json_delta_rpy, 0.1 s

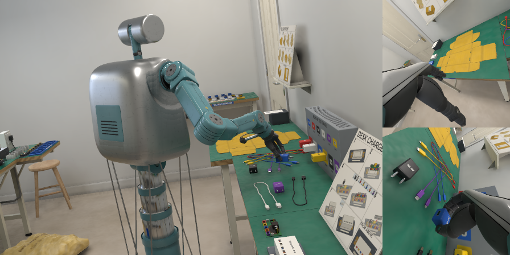R 345 -464 878, 15 -40 -91, 92 38 -2, 30, tips 15 23 124, 24 68 125, 7 69 125. L 375 165 1015, 0 0 -100, -100 0 0, 96, tips 15 12 123, 21 -106 124, 4 -106 125. Base. Camera -1151 -1555 1424, 67 72 -20, 70 -69 -15

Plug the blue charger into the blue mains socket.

{"right": {"position": {"x": 9.7, "y": -9.2, "z": 1.4}, "rotation": {"roll": 0.1, "pitch": 0.0, "yaw": 4.4}, "grip": 0.16}}
